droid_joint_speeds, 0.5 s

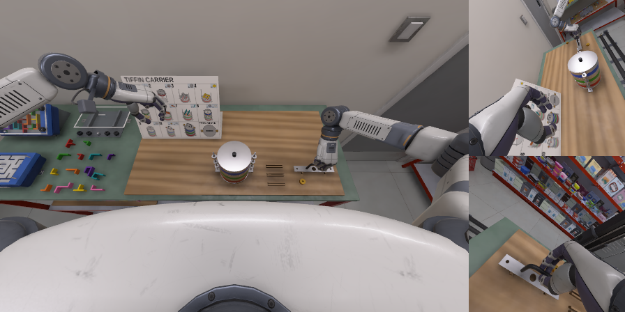R joints 61 57 -92 85 94 -96 -151, 395 -379 87, 0 0 -100, -100 1 0, 5, tips 15 35 124, 24 55 125, 7 55 125, -9 40 64, -21 39 57. L joints 69 76 -71 114 103 -57 -30, 467 271 305, -1 -1 -100, -47 88 -1, 28, tips 15 -25 124, 24 -68 125, 6 -69 125, -10 -40 66, -22 -40 59. Torso joints 878. Base. Head 0 63. Camera 113 0 719, 45 0 -89, 0 -100 0

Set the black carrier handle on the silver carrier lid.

[0.05, 0.05, 0.03, 0.10, 0.03, -0.07, 0.06, 1.00, 0.000, 0.003, -0.001, 0.000, 0.000, 0.000, 0.000, 0.000, 0.000, 0.000, 0.000, -0.010, 0.000, 0.002, -0.008, 0.00, 0.00, 0.00, 0.00, 0.00, 0.00, 0.00, 0.70, 0.000, 0.000, 0.000, 0.000, 0.000, 0.000, 0.000, 0.000, 0.000, 0.000, 0.000, 0.000, 0.000, 0.000, 0.000, 0.000, 0.000, 0.000, 0.000, 0.00, 0.00]
